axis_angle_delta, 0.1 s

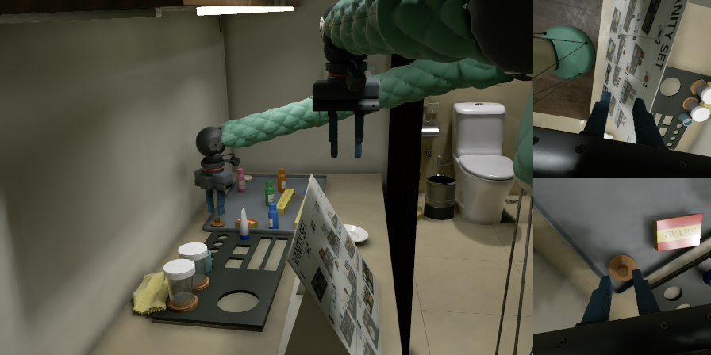R 846 -517 61, 0 0 -100, -81 59 0, 28. L 568 54 382, 0 0 -100, 97 -24 -1, 30. Base. Camera 740 921 620, -3 -95 -31, -100 5 -4

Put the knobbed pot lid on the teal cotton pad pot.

right position: -0.1 0.0 -0.4; rotation: 0.65 0.75 0.07 0.1
left position: 0.0 0.0 0.0
base: 0.0 0.0 0.0
